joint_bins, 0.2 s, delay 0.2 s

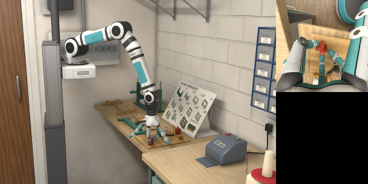R joints 47 65 90 0 25 -102, 432 -393 882, 0 0 -100, 56 83 0, 40, tips 0 -28 147, 113 -37 129, 16 23 146, -17 23 146, -111 -36 131. Torso joints 906. Base. Camera -77 -2045 1598, 24 94 -25, 97 -25 1

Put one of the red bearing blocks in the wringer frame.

128 128 128 128 128 128 46 128 130 128 128 128 128 126 127 128 129 127 128 128 128 128 128 128 128 128
